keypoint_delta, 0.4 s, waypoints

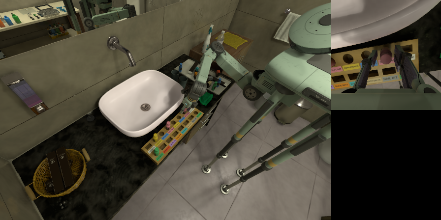R 190 799 643, -13 98 16, 78 0 63, 44. Base. Camera 864, 6 78 62, 100 -7 0

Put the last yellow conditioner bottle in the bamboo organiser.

R500475500504500503496500497 B500500500
